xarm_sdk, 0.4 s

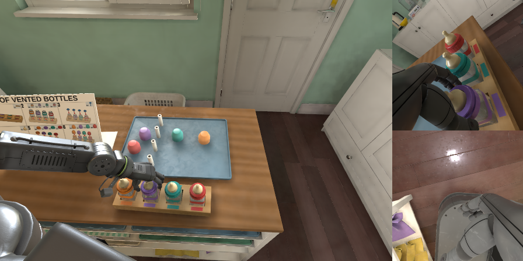R 181 -242 505, 47 68 -56, -40 -40 -83, 81, tips 13 -10 103, 18 89 104, 3 90 105, -11 90 102, -24 88 86. L 334 285 865, -1 2 -100, -57 82 2, 56, tips 15 -4 105, 20 -73 106, 5 -74 106, -8 -35 50, -18 -34 45. Base. Head 22 48. Camera 124 31 1468, 62 25 -74, 38 -93 0
right.set_servo_cartesian([181.4, -241.7, 504.8, -124.0, 4.9, -37.9])
right.set_gripper_position(850)
right.move_thumb(12.6, -10.4, 103.3)
right.move_index(17.7, 89.0, 104.3)
right.move_middle(3.3, 89.6, 105.3)
right.move_ring(-10.5, 89.9, 102.2)
right.move_little(-23.7, 87.9, 85.7)
left.set_servo_cartesian([334.2, 285.3, 865.2, 178.8, -0.1, -145.4])
left.set_gripper_position(595)
left.move_thumb(14.9, -4.3, 104.6)
left.move_index(20.4, -72.9, 105.5)
left.move_middle(4.8, -73.8, 105.5)
left.move_ring(-8.1, -34.6, 50.2)
left.move_little(-18.3, -34.0, 45.0)
base.move(0.0, 0.0, 0.0)
head.move(22.1, 48.0)

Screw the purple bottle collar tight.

right.set_servo_cartesian([181.3, -241.9, 504.8, -123.9, 5.0, -37.8])
right.move_thumb(12.5, -10.3, 103.3)
right.move_index(17.8, 89.0, 104.3)
left.set_servo_cartesian([334.9, 283.1, 867.2, 179.7, 0.0, -128.0])
left.set_gripper_position(590)
left.move_thumb(13.3, -4.4, 104.6)
left.move_index(19.6, -72.9, 105.5)
left.move_middle(5.6, -73.8, 105.5)
left.move_ring(-8.1, -33.7, 55.2)
left.move_little(-18.1, -33.2, 47.4)
base.move(0.0, 0.1, 0.0)
head.move(22.2, 48.0)
